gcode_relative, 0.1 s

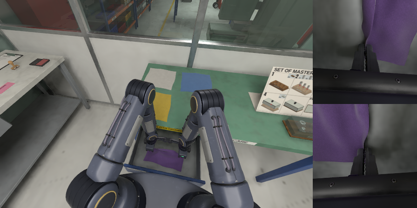R 379 -93 707, 0 0 -100, 100 -3 0, 2. L 384 104 707, 0 0 -100, -100 2 0, 3. Base. Head 10 50. Camera 50 14 1586, 63 11 -77, 17 -98 0

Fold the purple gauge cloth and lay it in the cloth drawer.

T1 G91 G1 X-3.1 Y-0.5 Z7.6 A0.0 B0.0 C0.0 S0.0
T2 G91 G1 X-3.4 Y0.3 Z7.4 A0.0 B0.0 C0.0 S0.0
